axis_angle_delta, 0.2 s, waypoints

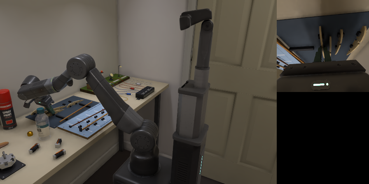R 678 11 24, -4 -42 -91, 100 -3 -3, 8. Base. Camera -333 798 617, 44 -82 -37, -88 -48 1

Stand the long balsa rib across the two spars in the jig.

position: 0.0 0.1 0.0; gripper: 0.5
